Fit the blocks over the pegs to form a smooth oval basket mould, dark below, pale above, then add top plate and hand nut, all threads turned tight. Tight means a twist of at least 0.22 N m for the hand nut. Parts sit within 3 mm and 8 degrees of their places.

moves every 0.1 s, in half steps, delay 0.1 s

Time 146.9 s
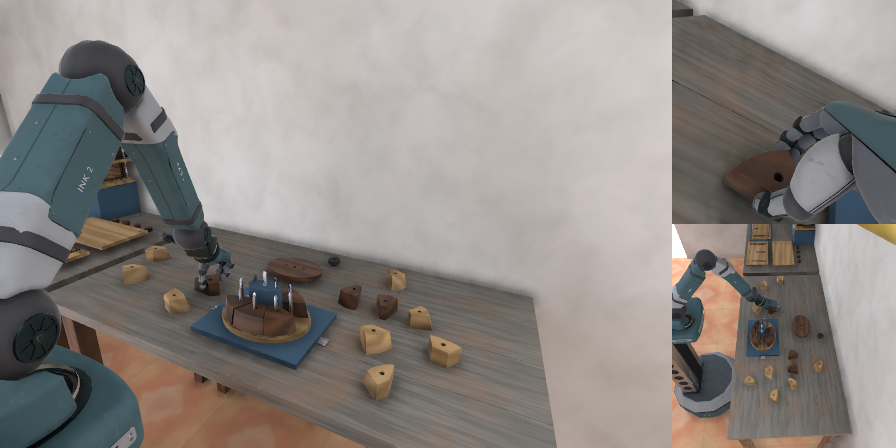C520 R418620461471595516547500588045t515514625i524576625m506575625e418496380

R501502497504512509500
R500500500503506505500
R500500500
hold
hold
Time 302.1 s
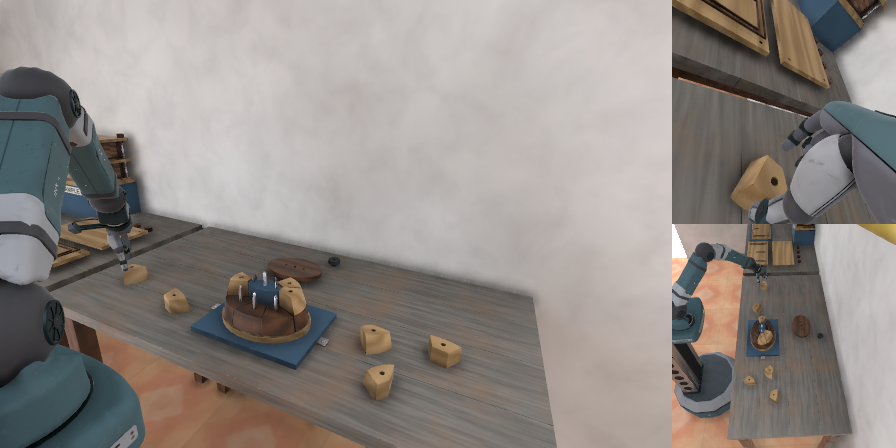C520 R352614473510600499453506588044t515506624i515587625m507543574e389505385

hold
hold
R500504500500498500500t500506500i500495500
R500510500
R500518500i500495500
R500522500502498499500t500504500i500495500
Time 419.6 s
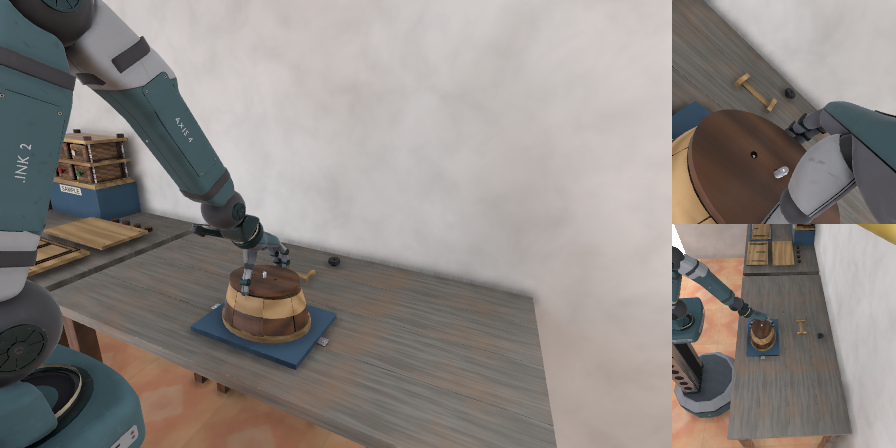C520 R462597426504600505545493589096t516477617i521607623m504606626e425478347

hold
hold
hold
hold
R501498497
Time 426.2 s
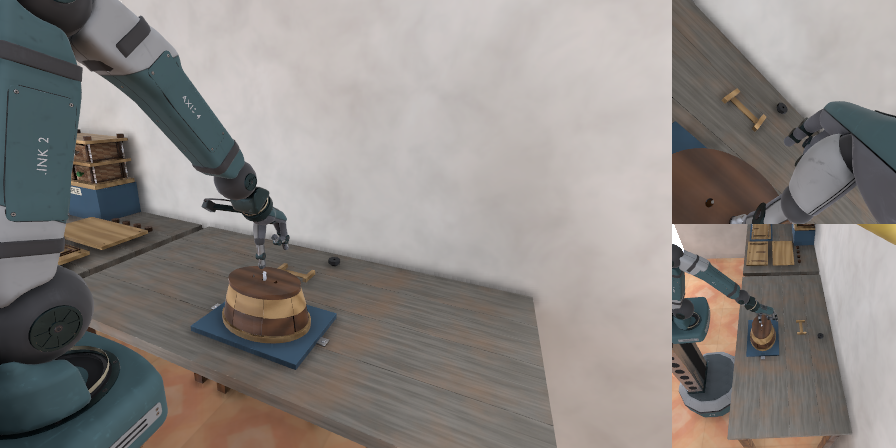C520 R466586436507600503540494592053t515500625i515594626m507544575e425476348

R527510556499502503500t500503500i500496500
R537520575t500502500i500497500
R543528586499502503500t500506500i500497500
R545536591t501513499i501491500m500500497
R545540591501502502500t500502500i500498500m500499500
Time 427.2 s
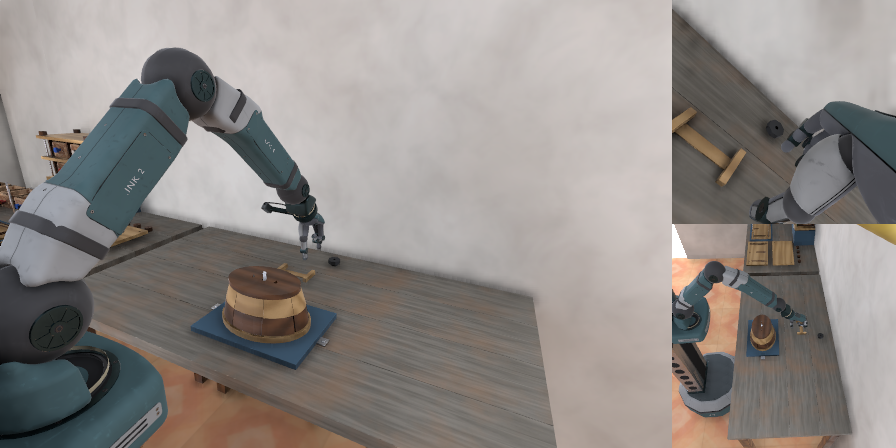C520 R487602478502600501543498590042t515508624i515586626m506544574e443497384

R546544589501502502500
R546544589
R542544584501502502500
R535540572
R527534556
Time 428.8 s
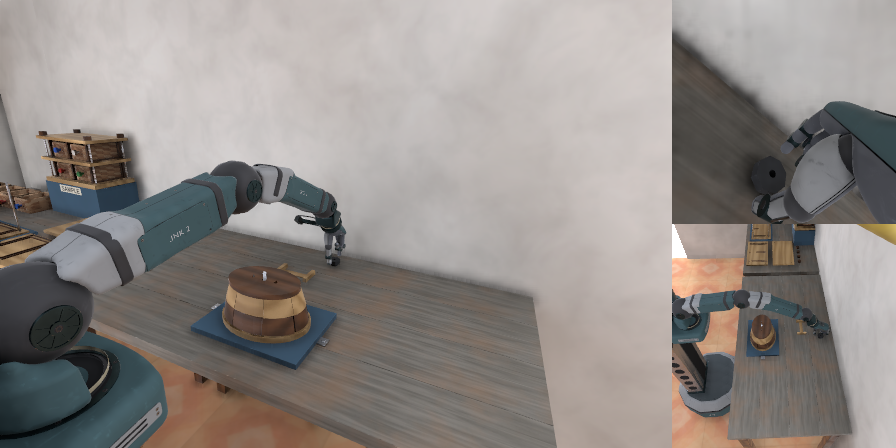C520 R501621508500600500545500589036t515512625i515583626m506544574e454540406

R500514500t500503500i500496500
Rt500503500i500495500
Rt500503500i500495500
Rt500504500i500494500
Rt500504500i500494500
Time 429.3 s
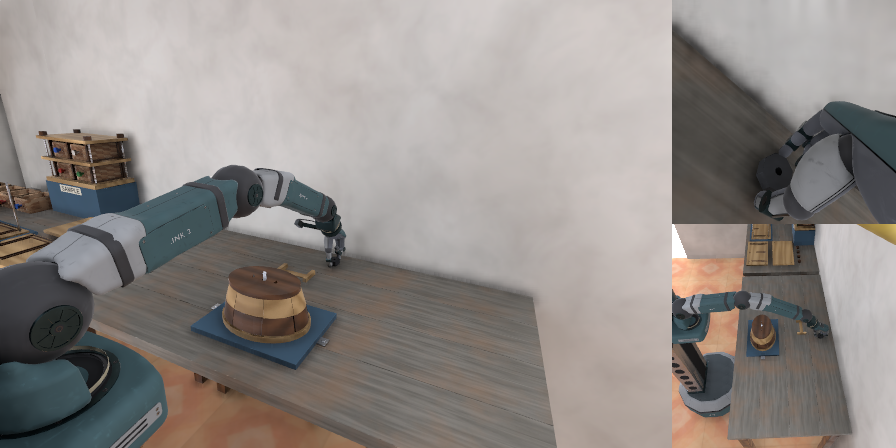C520 R501624508500600500545500589028t515517625i515576626m506544574e454542406

Rt500504500i500493500
Rt500504500i500493500
R499500498t500501500i500498500
Rt500505499i500494498m500500499
Rt500510498i501490497m500500497
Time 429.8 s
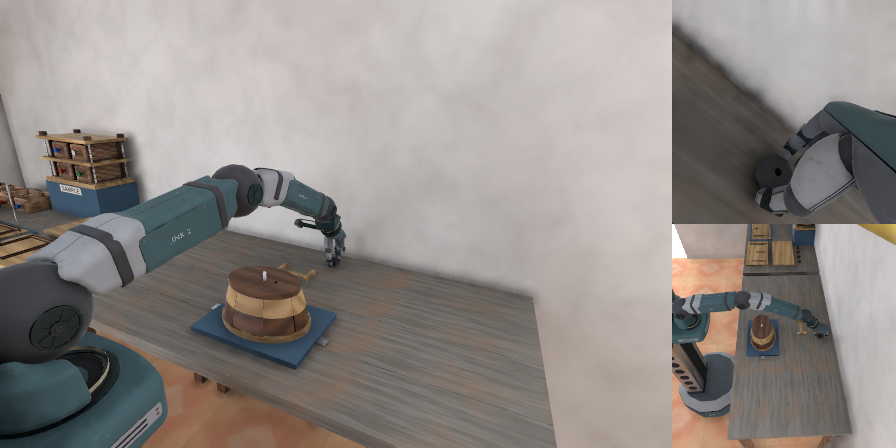C520 R501624508500600500545500589023t515519625i515570626m506544574e454542406

Rt501514497i502486496
Rm500500497
Rt501514497i502487497m500500497
R498496501m500500497
R498490501m500500497
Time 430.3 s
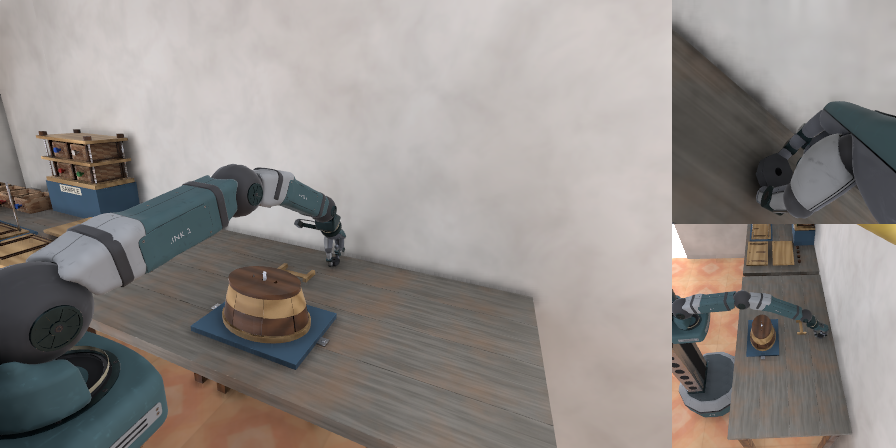C520 R501624508500600500545500589020t515521624i515569625m507544570e454541406

R500478500
R500468500m500500497
R500460500
R500456500m500500497
R500464500498502501500
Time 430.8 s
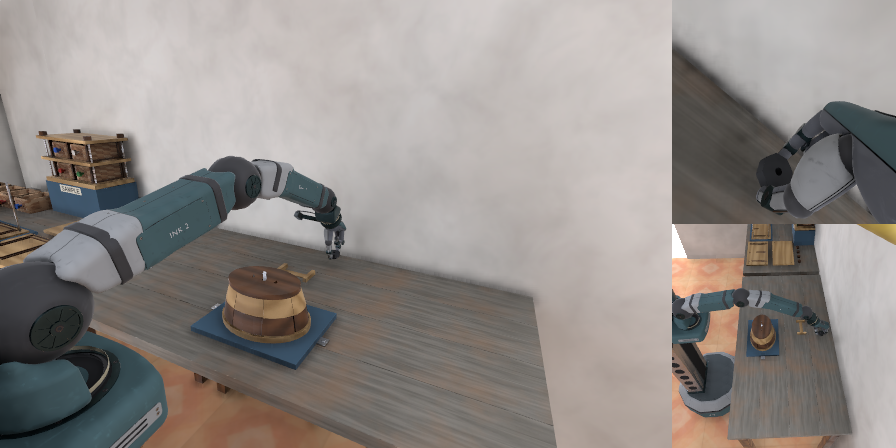C520 R501616508500600500545499589020t515521624i515569625m507544566e454538405

R500474500m500501497
R500486500
R500494500500500500500
R500498500
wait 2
B496500500
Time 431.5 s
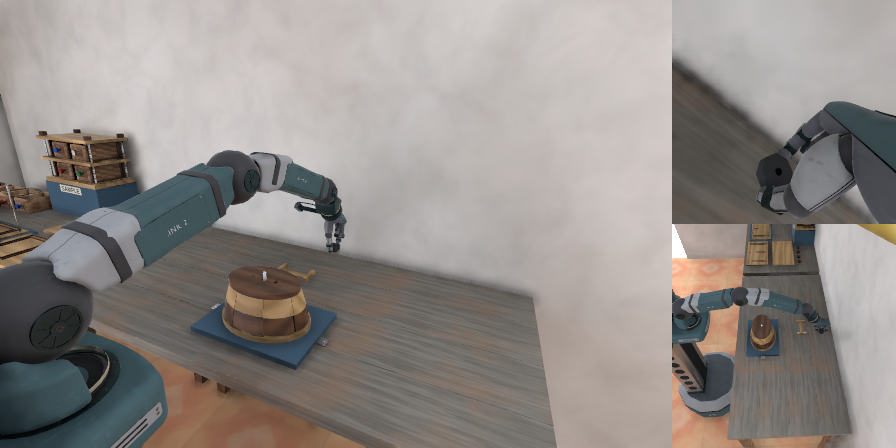C520 R501611508500600500545500589021t515521624i515569625m507545563e453535405

B485500500
B474500500
B473500500
B483500500
hold
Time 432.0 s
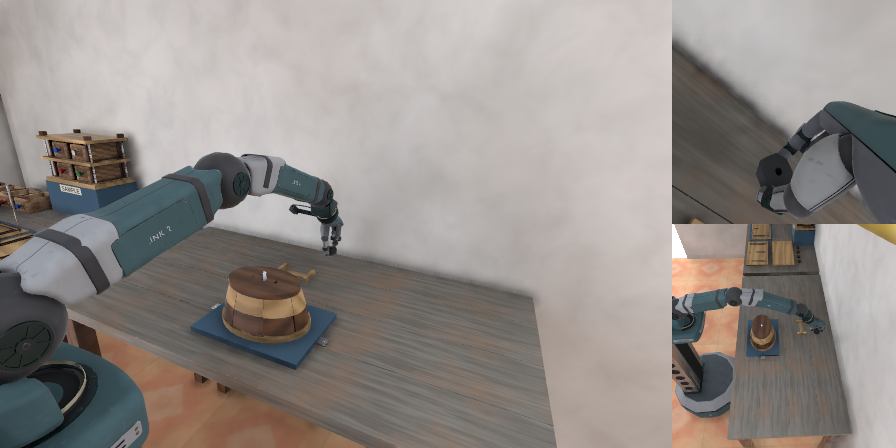C520 R498611500500600500545500589021t515521624i515569625m507545563e450535397

hold
hold
hold
hold
hold
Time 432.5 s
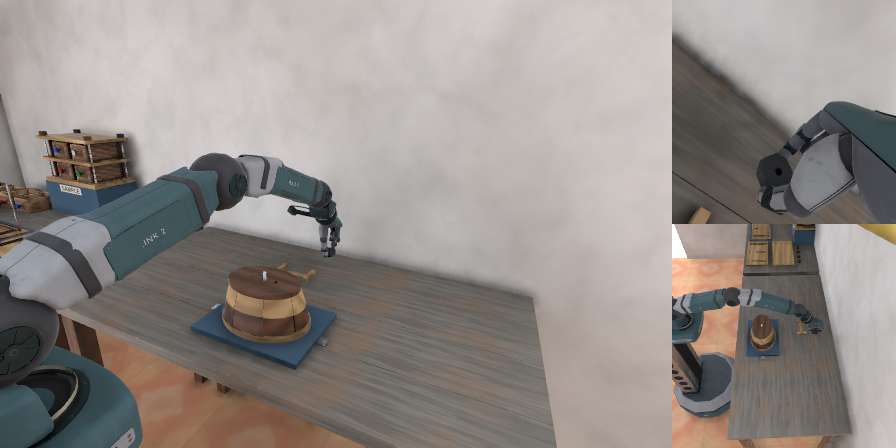C520 R498611499500600500545500589021t515521624i515569625m507545563e450535395

R496496491
R489490478
R481484461
R472480443
R464472426
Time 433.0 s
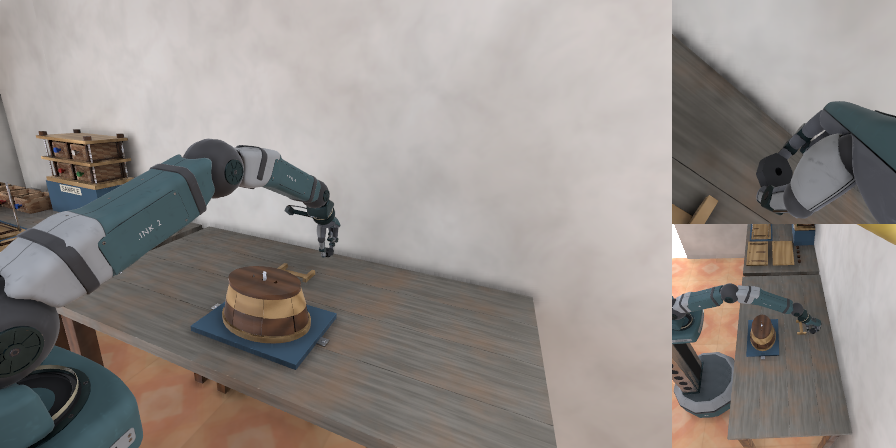C520 R495610495500600500545500589021t515521624i515569625m507545563e448527393

R458468416
R456466410
R456468410
R457468409
R457466409
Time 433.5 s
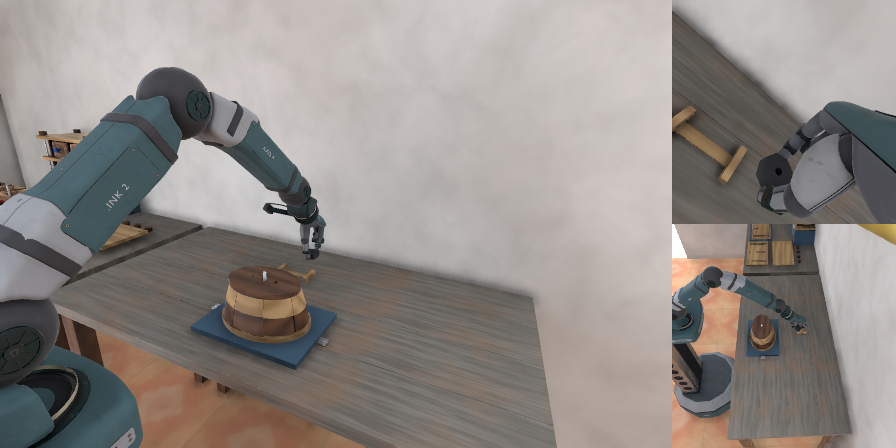C520 R485602473500600501545499589021t515521624i515569625m507545563e441501379

R455466409
R455466409
R456466410
R457468412
R458470411498500501500
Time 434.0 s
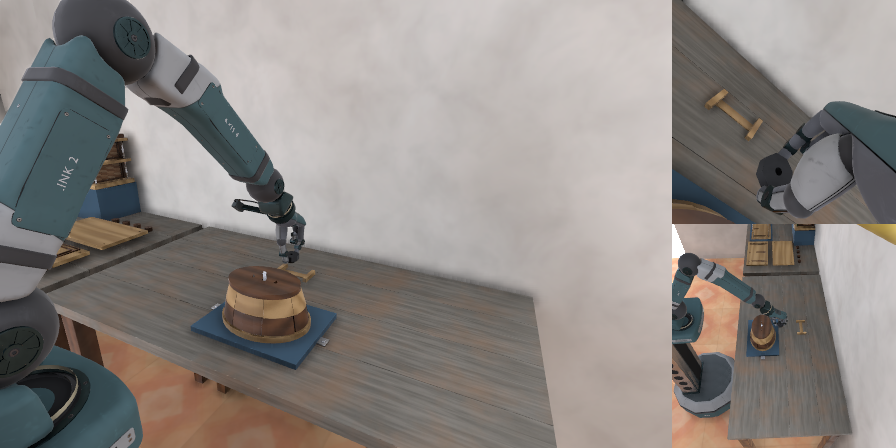C520 R473593448500600501545499589021t515521624i515569625m507545563e432485359

R461474417
R465480430
R473488446
R483494466
R493498481
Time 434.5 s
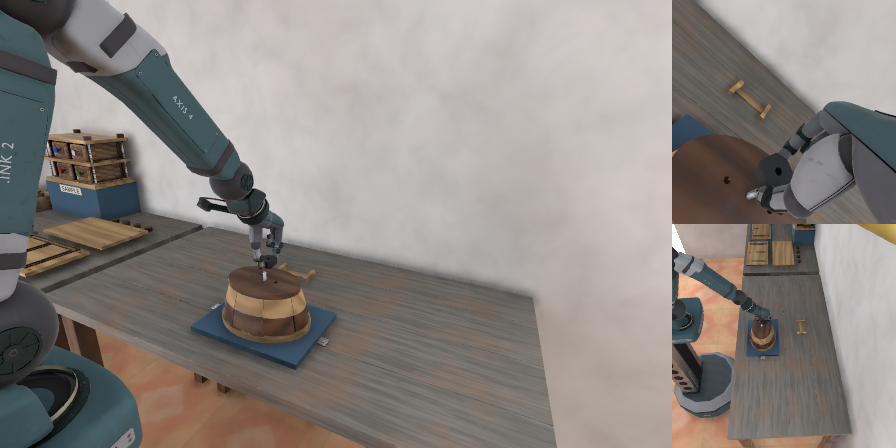C520 R463587428500600500546499589021t515521624i515569625m507545563e423476341

R498500492
R499500498
hold
hold
hold
R500502500
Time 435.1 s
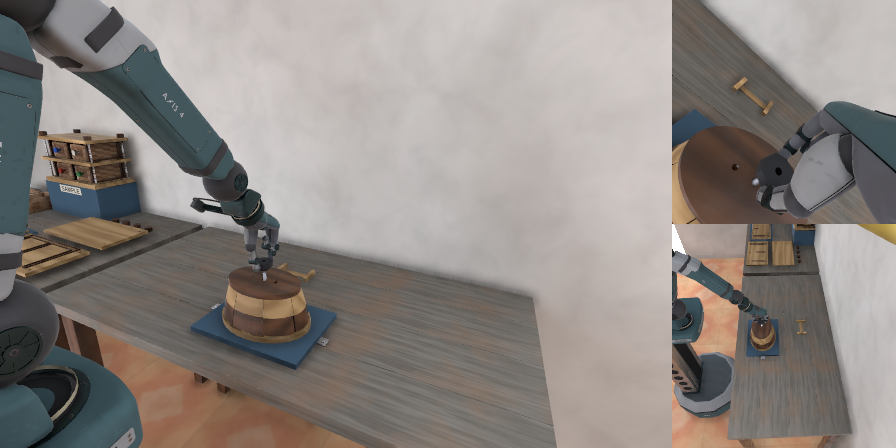C520 R462587425500600500546500589021t515521624i515569625m507545563e422476339

R502506499
R503510501
R501512502
R500510500
R500510500
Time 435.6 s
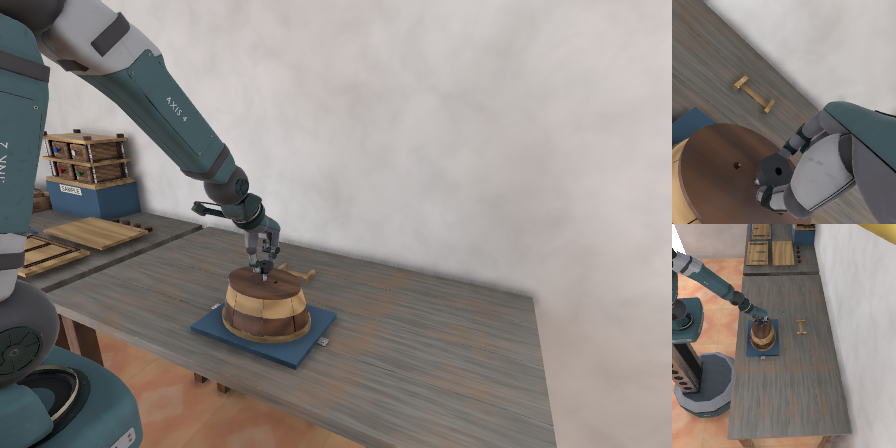C520 R462589426500600500546500589021t515521624i515569625m507545563e422476341

R500512500
R500512500
R500512500
R502510499
R502510499
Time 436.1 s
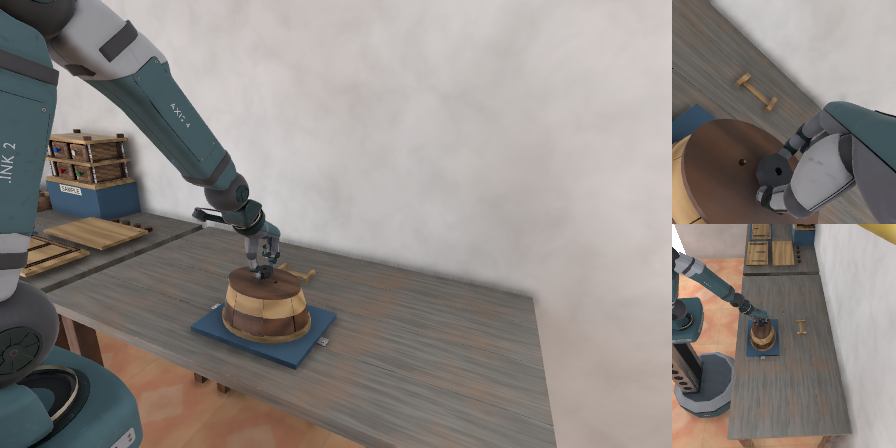C520 R462592426500600500546500589021t515521624i515569625m507545563e423477343

R500508500
R500500500
hold
R500500500
hold
hold
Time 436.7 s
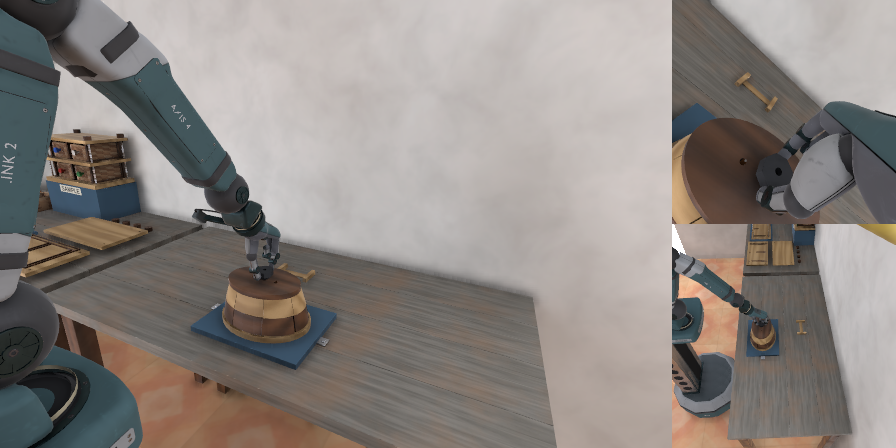C520 R462592426500600500546500589022t515520624i515569626m507545563e424477343

hold
Rt500508499i501492499
Rt500501500i500499500
Rt500498500i500502500
Rt500496500i500504500
Rt500493500i500509500m500499502
Rt500490500i500512500m500499506
Rt500494500i500509500m500498507
Rt500498500i500504500m500499507
Rm500500506
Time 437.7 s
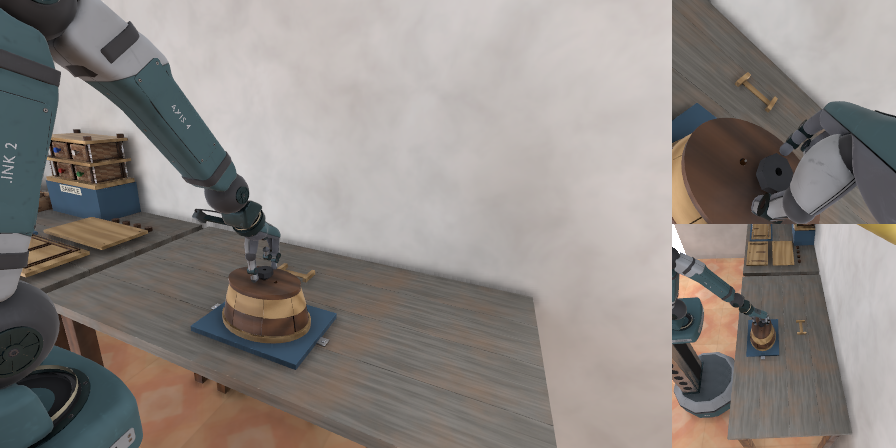C520 R462592426500600500546500589036t515511624i515581626m507544568e424477343

hold
hold
hold
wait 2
R496500473500504500500t500496500i500504500
R492500448500506500500
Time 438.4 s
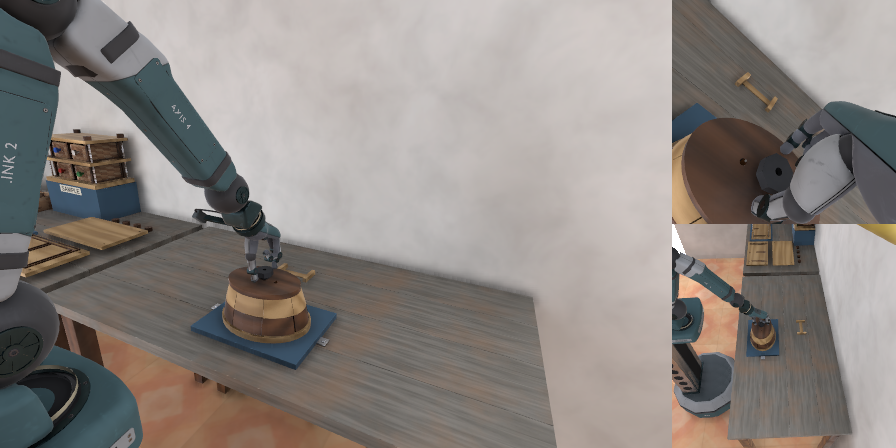C520 R462592426500600500546500589036t515511624i515582626m507544574e424477343

R499498449502506499500
R506500462500506500500
R500502469498504501500
R490502471i501493500
R479502479500498500500i501492500
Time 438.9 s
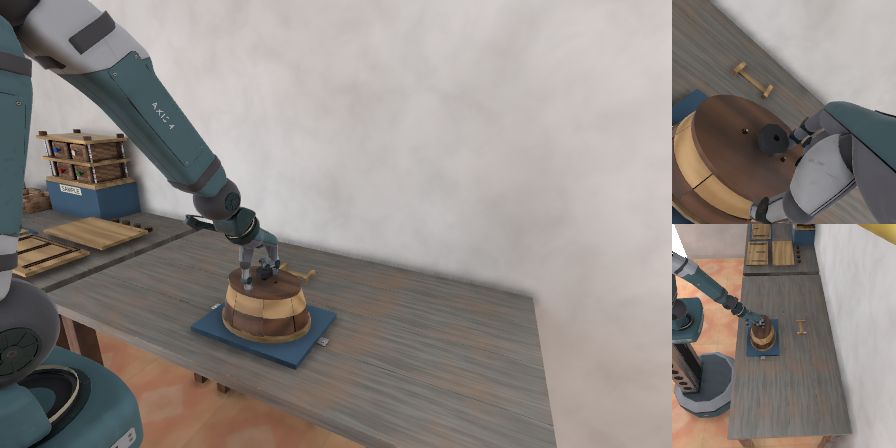C520 R462592415500600501550500586045t515508624i514592625m507544574e421475336

R469500491500494500500i502491500
R462500503498490501500
R460500518498488501500i504497501
R469502531500488500500i503503501
R480504537500490500500i502507501
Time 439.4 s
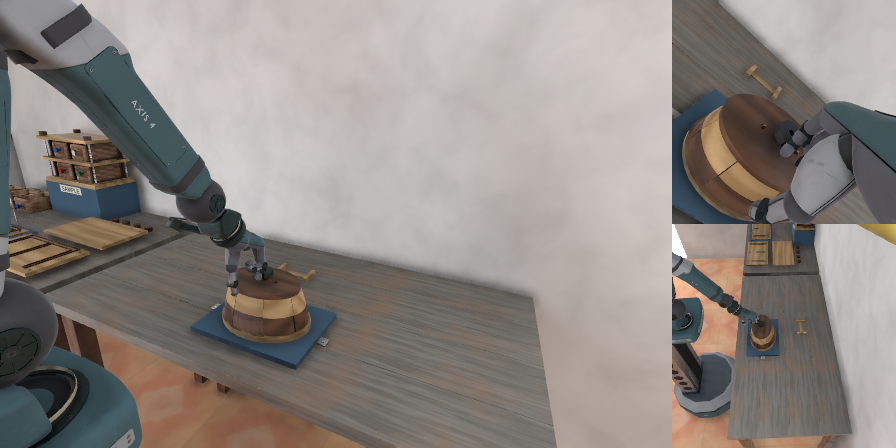C520 R455592412500600500546500589038t515507624i515577625m507544574e418474332

R494504537i501511501
R507502532i500512500
R522500522500502500500i499513500
R532500511500506500500i499511499
R537500497500508500500i497508499
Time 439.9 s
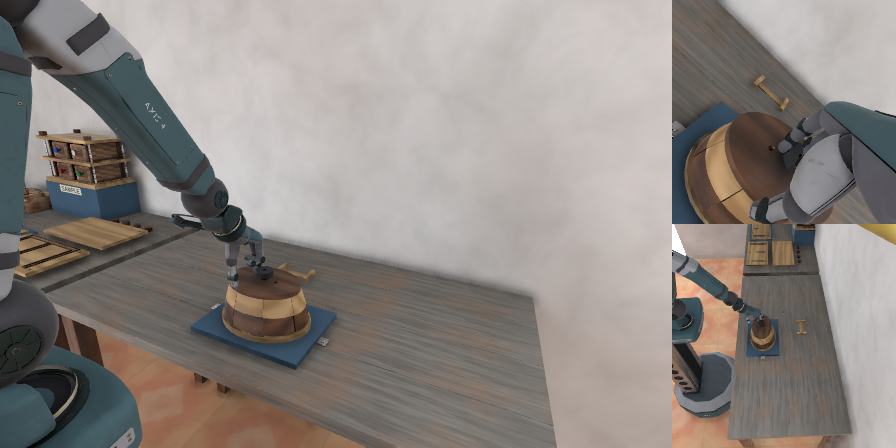C520 R454592420500600500543500590041t515507624i519585626m507544574e420475338

R538500486500510500500i496502499
R531500476500510500500i496497500
R523500469500508500500i497493500
R506500468500506500500i498491501
R494500470500502500500i499490501
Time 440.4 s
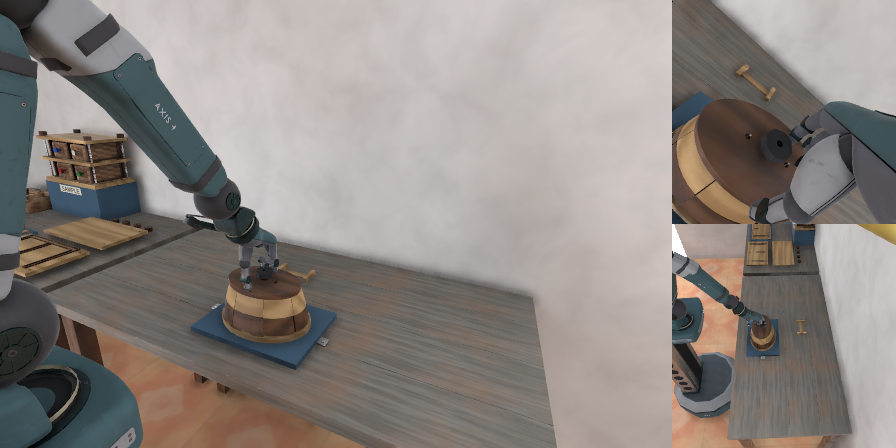C520 R462593417500600500549500587047t515507624i515595624m507544574e421475337

R480500478500498500500i500490501
R471500490500494500500i502490501
R463502503500490500500i503492501
R460502518498488501500i503496500
R467502532498488501500i503502500
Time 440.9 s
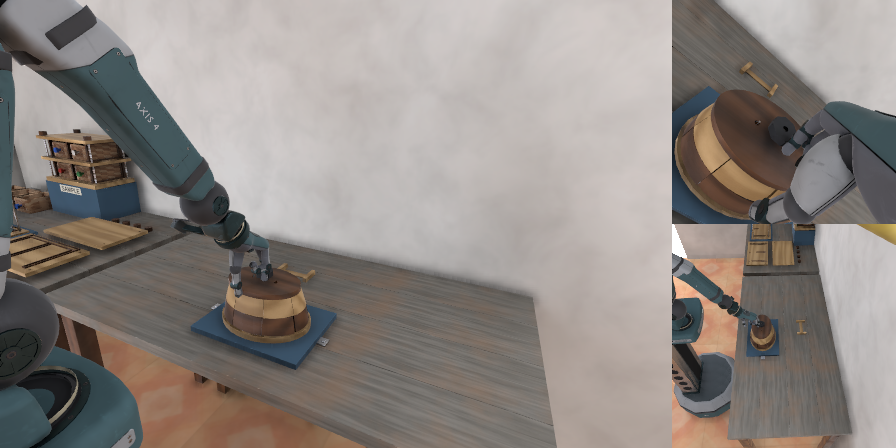C520 R457592412500600501548499588039t515507624i513580625m507544574e418474333

R482502536500490500500i503507500
R495502536i501510500
R507502532i500512500
R520500523500502500500i499513500
R533500513500506500500i499512500
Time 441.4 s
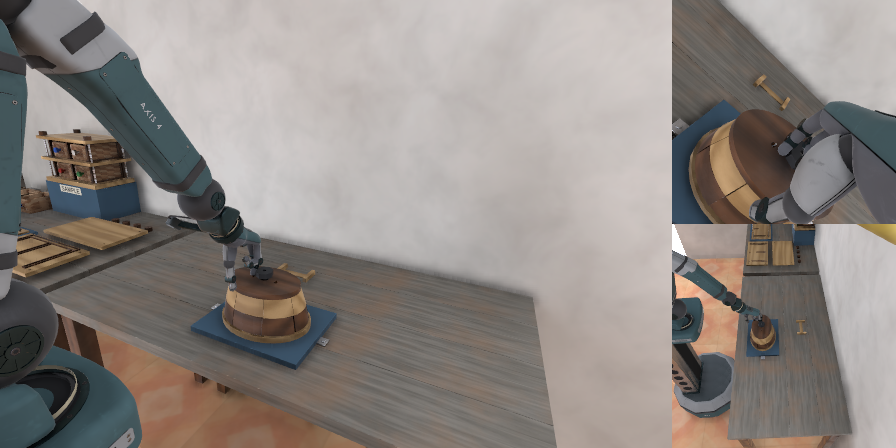C520 R453593419500600500542500591039t515507624i518580625m507544574e420475337

R539500498500510500500i497509499
R541500484500510500500i496503499
R530500474500510500500i496498500
R518500469500508500500i497494501
R506500468i498492501
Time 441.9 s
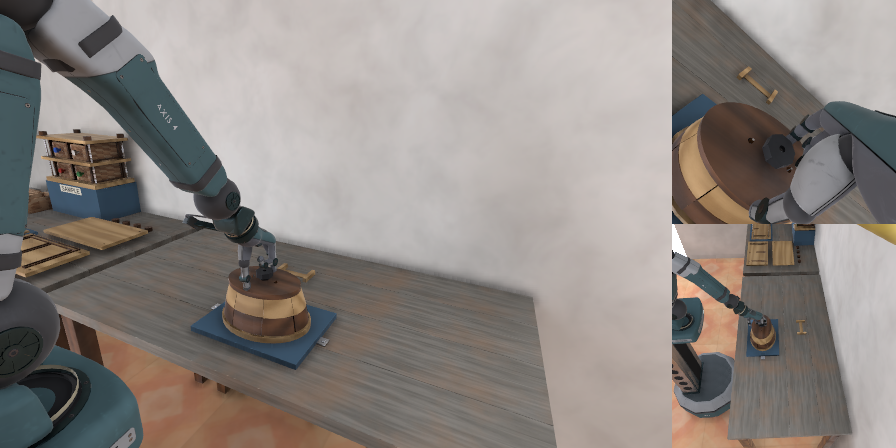C520 R461593418500600500548500588047t515507624i516596624m507544574e421476338

R495500471i499490501
R480502478500498500500i501489501
R471500490500494500500i502490501
R463500503498490501500i503491501
R460502518498488501500
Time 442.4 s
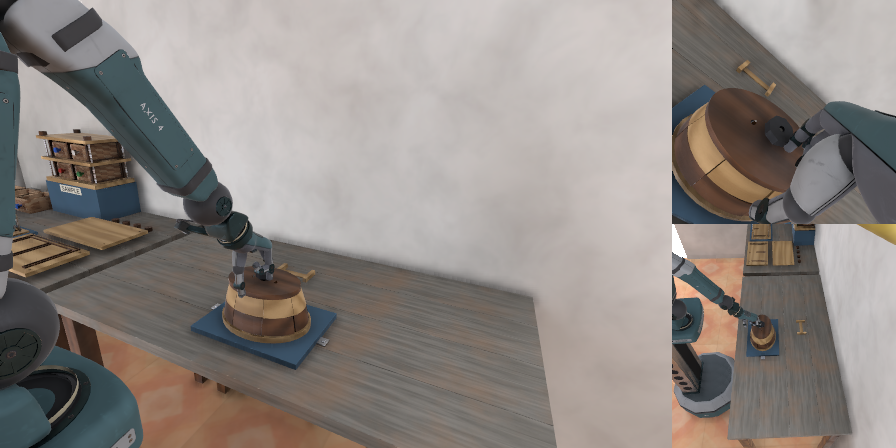C520 R459593412500600501549499587042t515507624i512585625m507544574e419475333

R467502532500488500500i503502500
R480502537500490500500i503506500
R495502536i502510500
R509502531i500512500
R520502523500502500500i499513500
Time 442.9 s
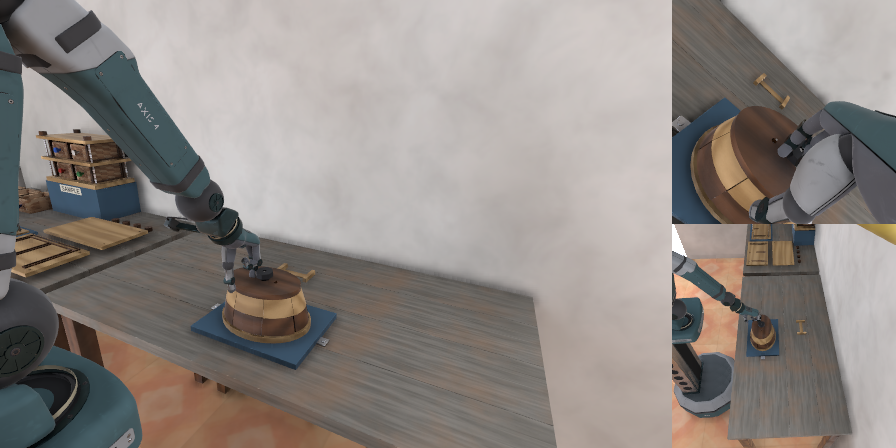C520 R453593417500600500542500591038t515507624i517577625m507544574e419475336

R531500514500506500500i499512500
R539500498500510500500i498509500
R541500484500512500500
R530500474500510500500i497498500
R520500468500508500500i497494500
